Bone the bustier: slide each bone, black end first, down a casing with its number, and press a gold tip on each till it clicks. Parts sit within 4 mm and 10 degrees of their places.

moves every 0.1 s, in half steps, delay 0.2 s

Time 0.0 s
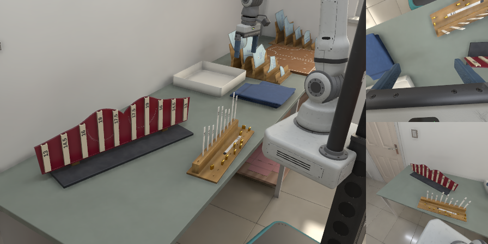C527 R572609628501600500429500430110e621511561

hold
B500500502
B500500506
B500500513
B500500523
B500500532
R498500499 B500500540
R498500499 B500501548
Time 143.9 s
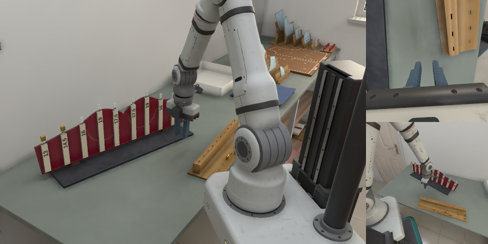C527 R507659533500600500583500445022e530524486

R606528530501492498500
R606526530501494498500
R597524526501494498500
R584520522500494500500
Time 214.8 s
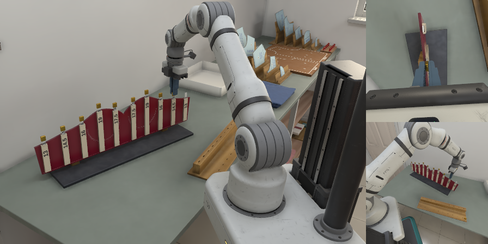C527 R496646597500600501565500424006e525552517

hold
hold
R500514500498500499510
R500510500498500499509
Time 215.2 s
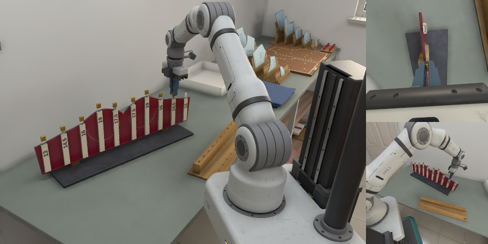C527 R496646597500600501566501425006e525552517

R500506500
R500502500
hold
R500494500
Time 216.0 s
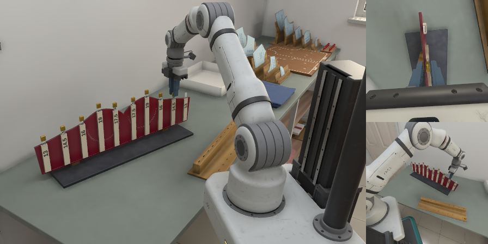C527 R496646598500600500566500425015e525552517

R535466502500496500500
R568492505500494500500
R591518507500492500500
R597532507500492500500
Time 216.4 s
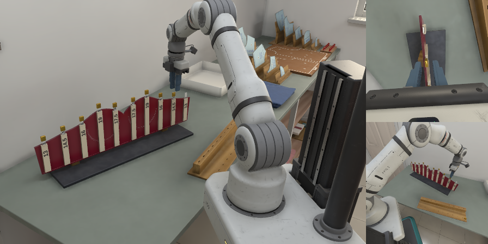C527 R499639597500600500567500426022e527549515

R599540508500492500500
R599540508500492500500
R600540506501490498500
R600540506501490498500
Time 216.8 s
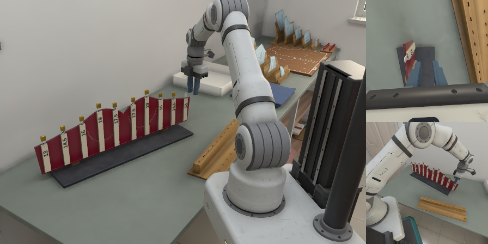C527 R519645599500600500571500430022e536548517

R600540506501492498500
R600538506500492500500
R599538508500492500500
R599540508500492500500
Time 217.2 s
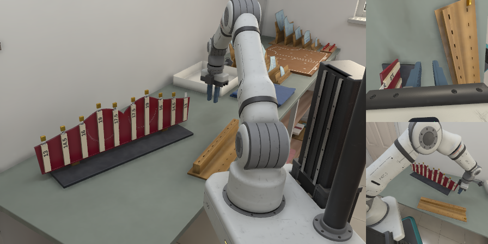C527 R540654600500600500576500435022e546550520

R599540508501490498500
R598538505501490498500
R593536506500492500500
R585534507500494500500
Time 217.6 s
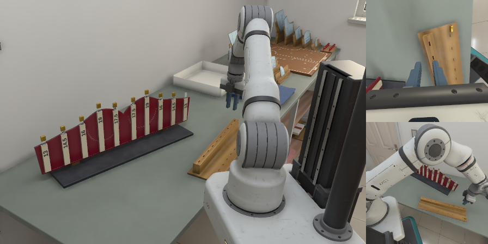C527 R561662602500600500580500440022e557555524

R562524505501496498500
R537514503
R515506499500498500500
hold
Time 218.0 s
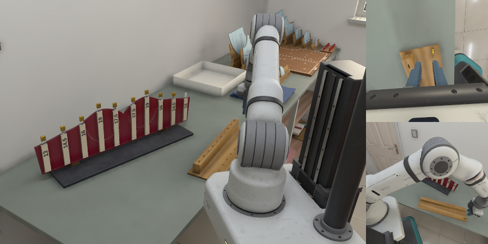C527 R579669603500600500583500444022e566561526

hold
hold
hold
R503520497
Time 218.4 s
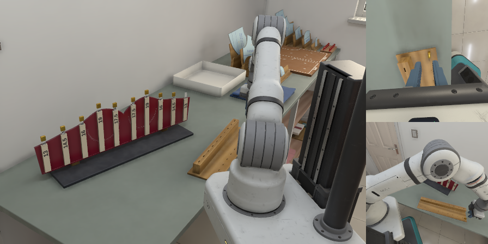C527 R581670603500600500583500445022e567561526

R506540494502502501500
R506548494
R504542495
R501538496
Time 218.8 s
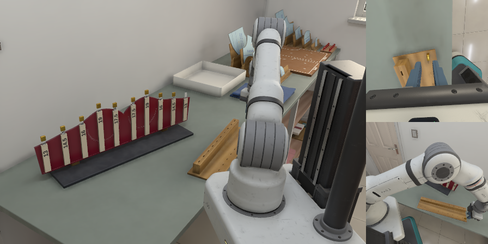C527 R582675602500600500583501444022e568563527

R501534498
R500532500
R498526499
R498516499
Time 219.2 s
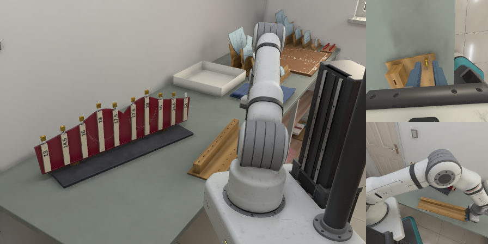C527 R582683602499600500583501444022e569567529

hold
R500500500
R500500500501500498478
hold
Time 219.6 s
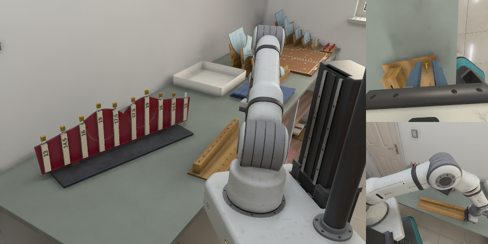C527 R582686602500600500583501444022e569570530

hold
hold
hold
hold
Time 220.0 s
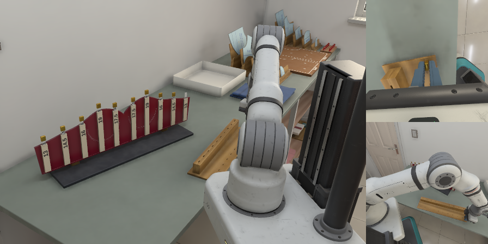C527 R582686602500600501583500444007e568570530

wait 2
R500472500
R496444501
R480418497500502500500
R459410496497504501500
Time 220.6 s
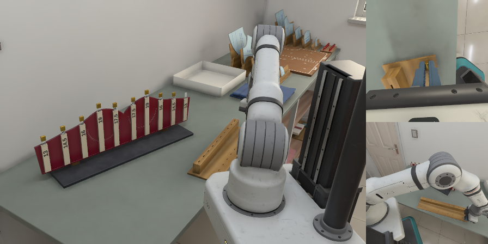C527 R582684602500600501583500444006e568568530

R434416495497508501500
R414432492500508500500
R403442491500510500500
R402444490500510500500
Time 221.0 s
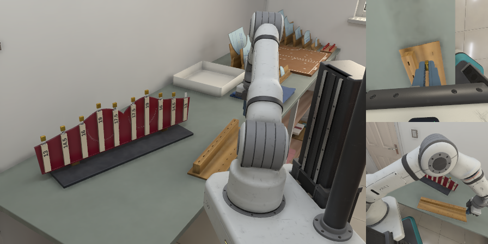C527 R574667601500600500581500441006e563557525

R402444490499510502500
R402444490499510502500
R402444490500510500500
R401444492498508499500
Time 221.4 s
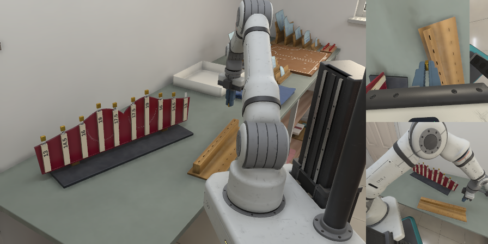C527 R553655599500600501577500436006e552549519

R400444496499510502500
R402450501499510502500
R411460511500508500500
R422474523500508500500
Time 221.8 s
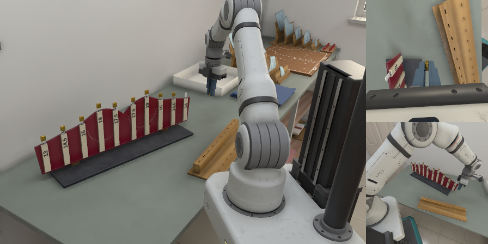C527 R532643598500600500572500430006e542544515

R440488532499508502500
R457498531
R476500519500502500500
R491500507
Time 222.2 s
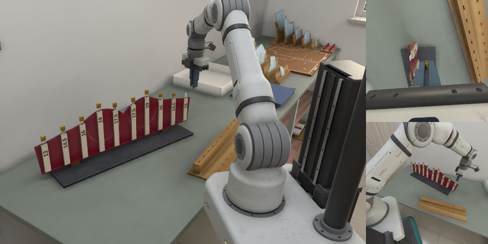C527 R516636602500600500567500426006e535548516

hold
hold
hold
R492510512
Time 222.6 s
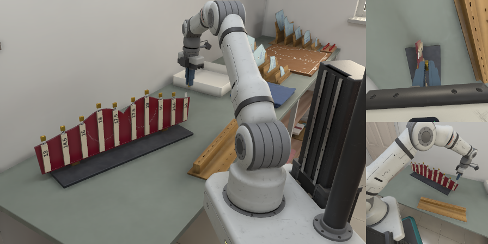C527 R512636604500600500567500425006e533551518

R484522522500502500500
R481530523
R486530514
R494528506
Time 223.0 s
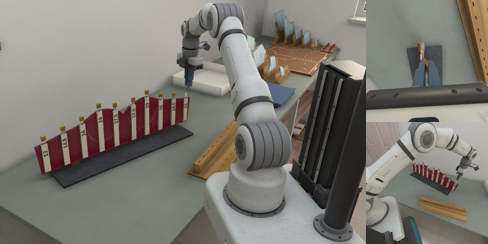C527 R511639607500600500566500425006e532554521

R499524504
R500522500
R500518500
R500510500
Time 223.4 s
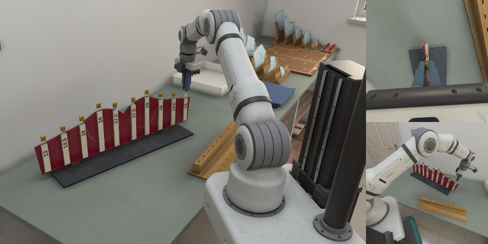C527 R509645609500600500566500425006e531558523

hold
hold
R500512500
R500520500
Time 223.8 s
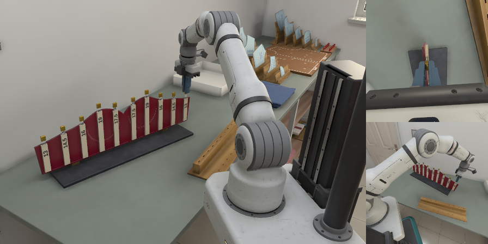C527 R509647609500600500566500425006e531559524

R500526500
R501526498500498500500
R501524498
hold
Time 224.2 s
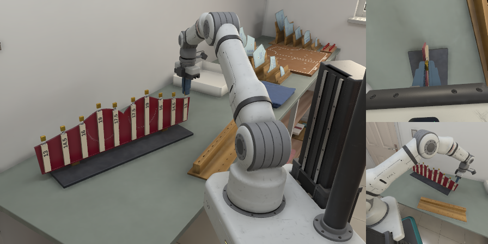C527 R509649609500600501566500425006e530560524

hold
R500514500498500499510
R500508500498500499509
R500506500
R500496500
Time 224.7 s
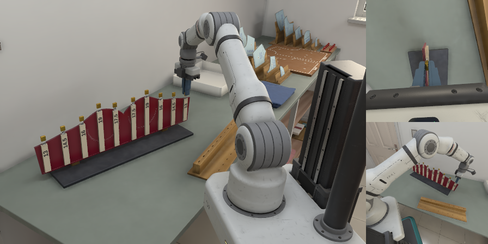C527 R509650609500600501567501426010e530560524

R501492498
hold
R500498500
R500494500500500500540
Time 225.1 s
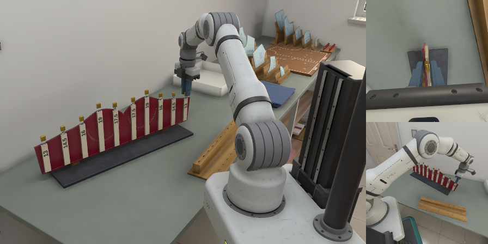C527 R509650609500600501567500425015e530560524

R498476499500500500540
R501458496500500500540
R514444484500500500540
R530442468500500500540
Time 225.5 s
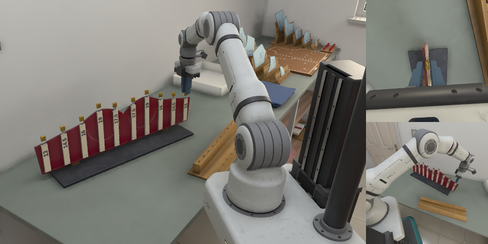C527 R509646609500600500567500425015e531559524

R545446450500500500540
R556456439500500500532
R559462436
R553464440
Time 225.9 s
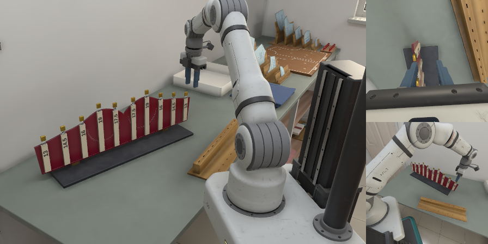C527 R516635601500600501567500426041e534548517

R542472454498500499500
R529482468
R514492486
hold
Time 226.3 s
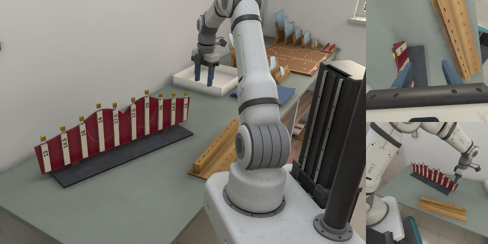C527 R526629589500600501567500425060e540535506

hold
hold
hold
hold
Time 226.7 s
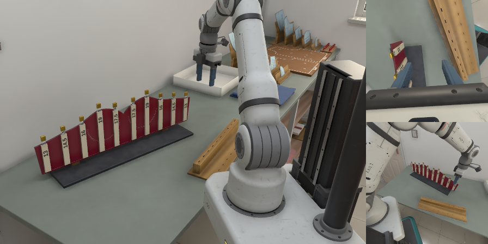C527 R527628588500600500567500425060e541534504

hold
hold
hold
hold
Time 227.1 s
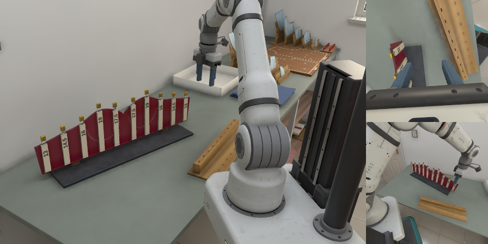C527 R527628588500600500567500425060e541534504

hold
hold
hold
hold
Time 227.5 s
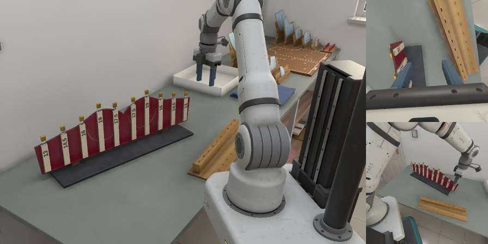C527 R527628588500600500567500425060e541534504

done
